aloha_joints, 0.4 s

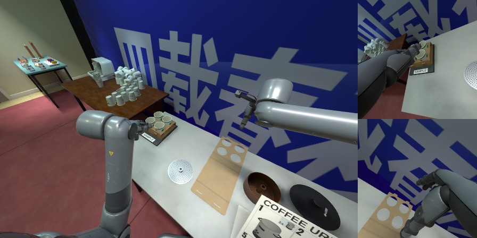R joints 84 87 -85 127 59 -72 98, 583 -248 346, 6 9 -99, 88 -48 1, 96, tips 17 -13 122, 29 106 123, 6 107 125, -18 107 121. L joints 8 -1 -7 144 -6 -114 5, 436 227 299, 0 0 -100, -100 0 0, 30, tips 65 -99 76, 33 -139 101, 6 -151 104, -21 -139 102. Torso joints 661. Base. Camera 134 10 708, 75 9 -66, 12 -99 0
[0.137, -0.011, -0.116, 2.508, -0.097, -1.998, 0.089, 0.31, 0.065, -0.099, 0.076, 0.033, -0.139, 0.101, 0.006, -0.151, 0.104, -0.021, -0.139, 0.102, 1.473, 1.513, -1.480, 2.215, 1.025, -1.256, 1.713, 1.00, 0.017, -0.013, 0.122, 0.029, 0.106, 0.123, 0.006, 0.107, 0.125, -0.018, 0.107, 0.121, 0.661, 0.000, 0.000, 0.000]

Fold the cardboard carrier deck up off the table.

[0.137, -0.011, -0.116, 2.508, -0.097, -1.998, 0.089, 0.00, 0.037, -0.080, 0.095, 0.030, -0.113, 0.119, 0.006, -0.040, 0.066, -0.013, -0.037, 0.063, 1.473, 1.513, -1.480, 2.215, 1.025, -1.256, 1.713, 1.00, 0.017, -0.013, 0.122, 0.029, 0.106, 0.124, 0.006, 0.107, 0.125, -0.018, 0.107, 0.121, 0.661, 0.000, 0.000, 0.000]
